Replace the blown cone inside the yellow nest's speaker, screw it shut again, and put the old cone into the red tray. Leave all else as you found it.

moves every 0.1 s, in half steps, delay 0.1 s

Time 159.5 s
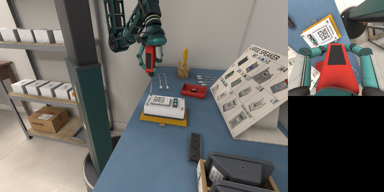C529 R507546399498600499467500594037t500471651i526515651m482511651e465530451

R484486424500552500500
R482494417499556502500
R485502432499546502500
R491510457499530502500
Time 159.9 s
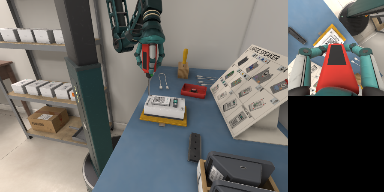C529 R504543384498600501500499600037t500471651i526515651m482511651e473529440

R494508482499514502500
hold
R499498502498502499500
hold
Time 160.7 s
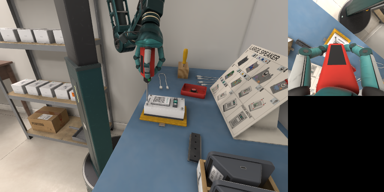C529 R503545378498600501514500599037t500471651i526515651m482511651e475528437

R502518501
R500528503
R499530502
R499530502
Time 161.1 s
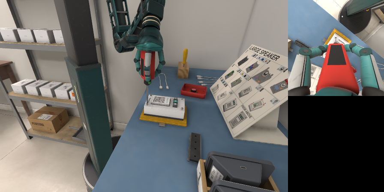C529 R503548378498600500514500599037t500471651i526515651m482511651e474528439

R500526503
R502520501502500501500
R501518498
R500516500
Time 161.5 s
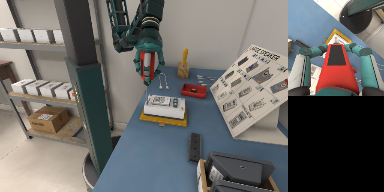C529 R503548379498600499514501599037t500471651i526515651m482511651e473528439

hold
R499514502
hold
hold
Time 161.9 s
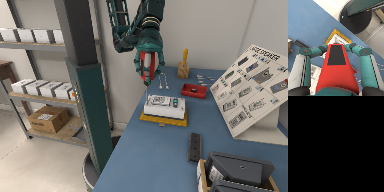C529 R503548379498600500514501599037t500471651i526515651m482511651e474528439

hold
hold
hold
R500514500
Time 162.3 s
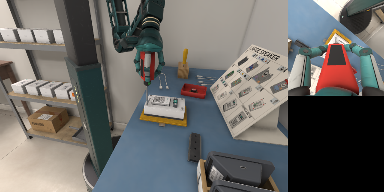C529 R503549378498600500514500599037t500471651i526515651m482511651e473528439

hold
R499514502
hold
R502516501
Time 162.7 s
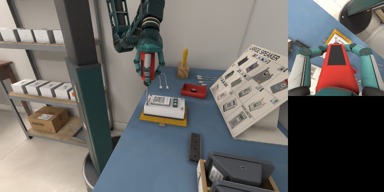C529 R503549378498600500514501599037t500471651i526515651m482511651e473528439

hold
hold
hold
hold
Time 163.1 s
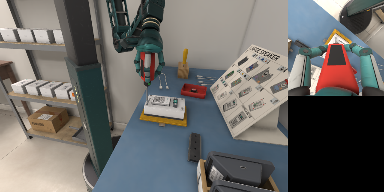C529 R503549378498600500514501599037t500471651i526515651m482511651e473528439

R500512500
hold
R499514502
hold
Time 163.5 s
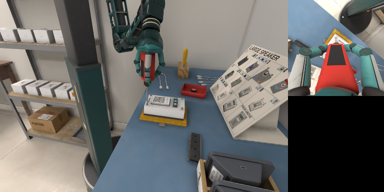C529 R503549378498600500513501599037t500471651i526515651m482511651e473528439

R499516502
hold
hold
R499506502502496501500
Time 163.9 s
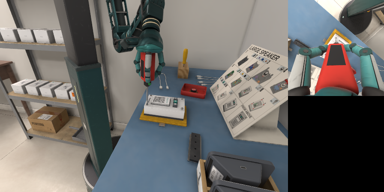C529 R503549378498600500512501599037t500471651i526515651m482511651e473528440

R500498500502488501500
R498494499501478498500
R497490500501472498500
R499482502498480499500
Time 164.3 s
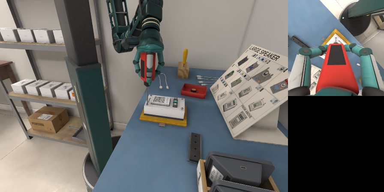C529 R503549378498600501499499600037t500471651i526515651m482511651e472529440

R502478501
R521478496
R546480490500502500500
R569486483500504500500
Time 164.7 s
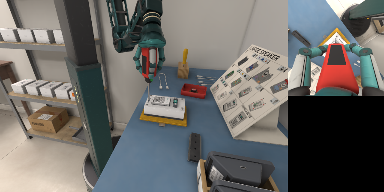C529 R505545378498600499494500600037t500471651i526515651m482511651e474528438

R582492480500506500500
R587496480
R586496481500504500500
R579496483500506500500
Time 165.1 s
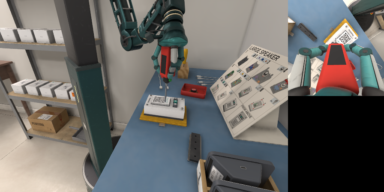C529 R523544374498600500497500600037t500471651i526515651m482511651e484524431

R571498484
R553504488
R532510492498502499500
R511508499
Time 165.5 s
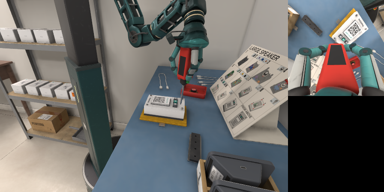C529 R536544371497600500499500600037t500471651i526515651m482511651e494519426

hold
R499498502
hold
R500498500
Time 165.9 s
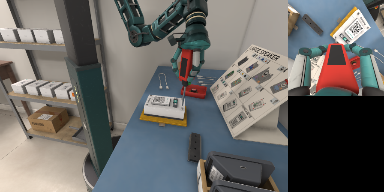C529 R537545371498600500500500600037t500471651i526515651m482511651e494519426

hold
hold
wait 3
R499498502
hold
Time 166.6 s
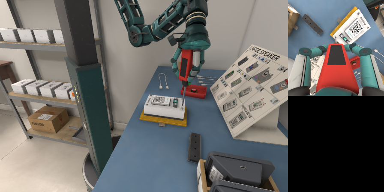C529 R537545371498600500500500600037t500471651i526515651m482511651e494519426

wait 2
R500510500
R498522499
R497530500
R499530502
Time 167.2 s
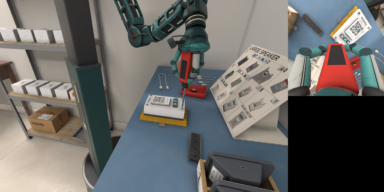C529 R537548370498600500500500600037t500471651i526515651m482511651e494520427

R498530503
R499526502
R500522500
hold
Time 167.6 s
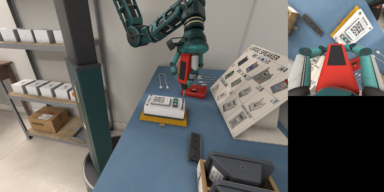C529 R537548371499600498500502600037t500471651i526515651m482511651e493520427

R500520500
R499518502
hold
R499516502
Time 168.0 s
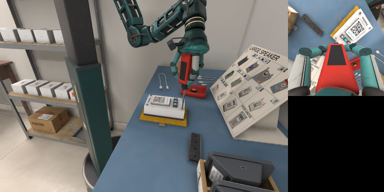C529 R537548370498600499500501600037t500471651i526515651m482511651e494520427

hold
R499516502
R499518502
hold
